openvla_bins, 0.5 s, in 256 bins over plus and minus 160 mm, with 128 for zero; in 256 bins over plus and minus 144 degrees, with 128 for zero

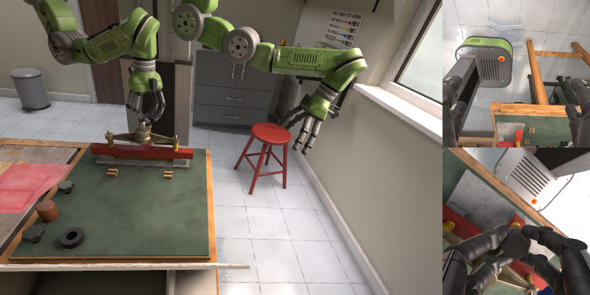R -233 -96 729, -12 83 55, 71 -32 63, 12, tips 19 -15 145, 18 14 145, -18 10 144, -18 -11 144. L 231 -39 754, -48 75 45, 11 56 -82, 126, tips 18 74 147, 18 -74 147, -18 -74 147, -18 74 147. Base. Camera 487, 12 -83 -55

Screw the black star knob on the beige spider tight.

128 128 129 121 174 159 0 128 128 128 128 129 129 128 129 129 128 127 128 128 128 128 128 128 128 255 128 128 128 128 128 128 128 128 128 128 128 128 128 128 128
